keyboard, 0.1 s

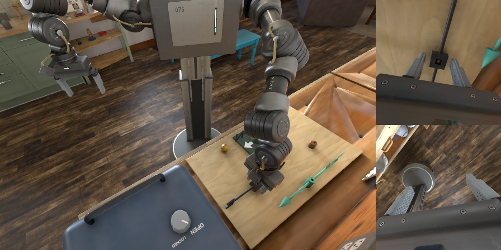R -400 376 536, 0 100 0, -100 0 -5, 110. L 196 623 274, 0 100 0, 53 0 -85, 52. Camera 679, -5 74 67, 100 7 0

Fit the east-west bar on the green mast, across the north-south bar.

-
